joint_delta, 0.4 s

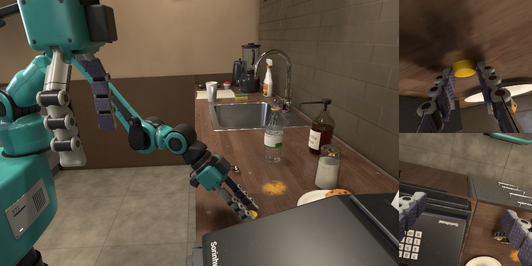R joints 20 12 94 0 90 -20, 506 -349 330, 0 0 -100, 0 100 0, 100. L joints -23 58 140 0 45 0, 763 -127 22, 65 -27 -71, 38 92 0, 30. Torso joints 229. Camera 643 -646 447, 0 93 -36, 100 -2 -4

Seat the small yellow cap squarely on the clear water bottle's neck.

L498492493493501509471
